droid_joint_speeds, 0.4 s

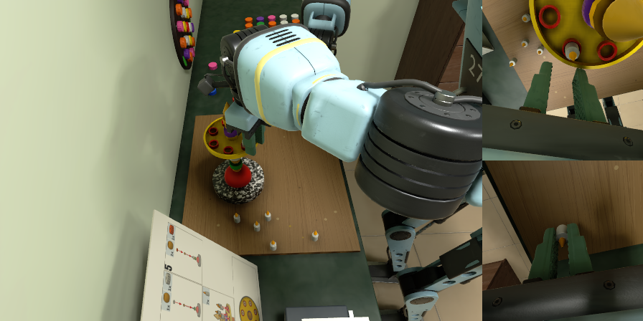R joints 98 53 -105 121 -106 74 -19, 382 -232 879, 0 1 -100, 100 0 0, 13. L joints 121 9 -108 76 107 -78 -146, 525 19 1028, 1 0 -100, -48 -88 0, 25. Torso joints 477. Base. Camera 498 485 1535, 8 -64 -77, -100 -3 -8

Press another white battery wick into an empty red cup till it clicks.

[0.26, -0.36, 0.23, -0.37, 0.43, 0.26, -0.10, 1.00, -0.06, 0.49, -0.20, 0.58, -0.23, 0.26, 0.37, 0.71, 0.002, 0.000, 0.000, 0.000]
